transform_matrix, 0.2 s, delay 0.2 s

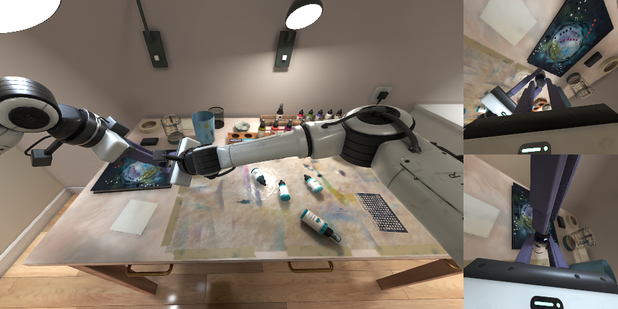R 536 211 77, 52 66 -55, 83 -21 52, 32. L 500 226 142, 47 -24 -85, 66 73 16, 31. Base. Head -2 42. Camera 154 -3 458, 74 -3 -67, -3 -100 0
right matrix: -0.231 0.825 0.516 0.536 0.723 -0.209 0.658 0.211 0.651 0.525 -0.549 0.077; gripper: 0.032
left matrix: -0.582 0.663 0.471 0.500 0.639 0.731 -0.240 0.226 -0.503 0.161 -0.849 0.142; gripper: 0.031
base: 0.000 0.000 0.000
head: -0.034 0.732

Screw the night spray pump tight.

right matrix: -0.190 0.824 0.533 0.545 0.721 -0.252 0.646 0.200 0.667 0.507 -0.546 0.078; gripper: 0.025
left matrix: -0.590 0.657 0.468 0.482 0.629 0.738 -0.243 0.237 -0.506 0.151 -0.849 0.172; gripper: 0.040
head: -0.032 0.731
